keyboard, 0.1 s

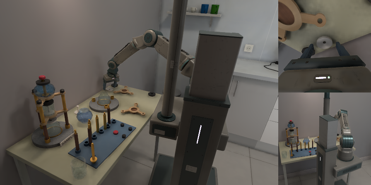R -204 595 1306, -21 94 27, -79 0 -61, 77. Base. Camera 622, 2 44 90, 100 -4 0

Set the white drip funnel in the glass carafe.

> d1 f3
